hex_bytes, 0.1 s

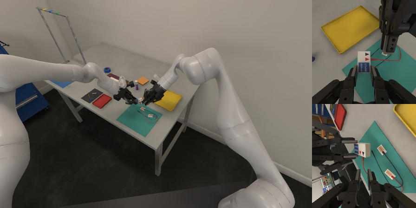R -58 638 602, -67 72 -20, 69 70 20, 16. L -140 652 630, 58 79 18, 29 0 -96, 29. Camera 742, 0 74 67, 100 0 0

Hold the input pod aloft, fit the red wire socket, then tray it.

6EF7F676A75F7F4805D008007FF800800800800FFF
